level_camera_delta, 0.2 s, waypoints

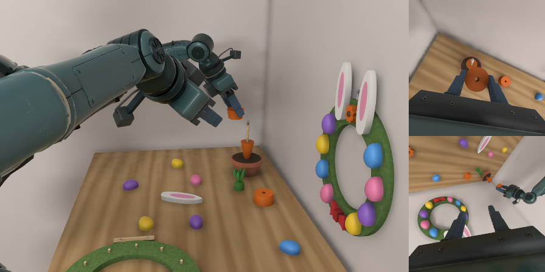R -2 184 656, 42 54 73, -65 -39 65, 51. L 90 304 1083, 48 86 16, 32 0 -95, 48. Base. Camera 1317, 0 33 94, 100 0 0

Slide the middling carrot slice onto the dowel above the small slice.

R500500500500500500500 L498499515500498500495 B500500500
